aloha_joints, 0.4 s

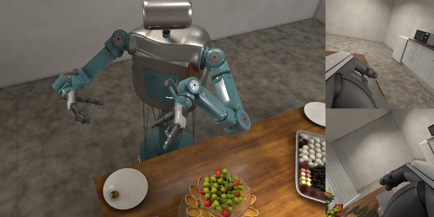R joints 46 38 -16 107 -84 49 -141, 539 -119 365, -10 97 -23, 97 15 21, 96, tips 15 -12 123, 21 106 124, 4 106 125. L joints 62 36 -35 133 18 -97 112, 560 166 368, 65 -54 -53, -69 -72 -11, 72, tips 15 12 123, 16 -106 124, 6 -43 74. Torso joints 262. Camera 1093 399 1077, -66 -27 -70, -38 92 0
[1.079, 0.636, -0.608, 2.323, 0.310, -1.686, 1.960, 0.75, 0.015, 0.012, 0.123, 0.016, -0.106, 0.124, 0.006, -0.043, 0.074, 0.803, 0.662, -0.288, 1.862, -1.472, 0.852, -2.460, 1.00, 0.015, -0.012, 0.123, 0.021, 0.106, 0.124, 0.004, 0.106, 0.125, 0.262]

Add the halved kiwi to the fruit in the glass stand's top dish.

[1.080, 0.582, -0.538, 2.378, 0.287, -1.762, 1.901, 0.74, 0.015, 0.012, 0.123, 0.016, -0.106, 0.124, 0.006, -0.043, 0.074, 0.819, 0.696, -0.277, 1.927, -1.477, 0.835, -2.414, 1.00, 0.015, -0.012, 0.123, 0.021, 0.106, 0.124, 0.004, 0.106, 0.125, 0.220]
